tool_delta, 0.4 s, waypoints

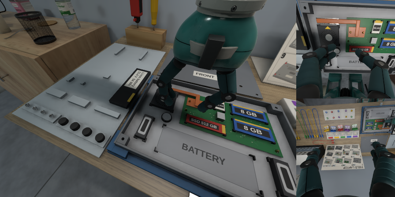R 468 -249 49, 0 100 0, -93 0 37, 126, tips 0 -75 146, 12 74 147, -12 74 147. L 79 171 144, 0 100 0, 92 0 -39, 48, tips 0 33 146, 12 -32 147, -12 -32 147. Base. Head 22 49. Camera 236, 0 75 66, 100 0 0

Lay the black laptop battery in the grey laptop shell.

R500500500500500500500 L553347508501500500501t500500500i500500500m500500500 B500500500
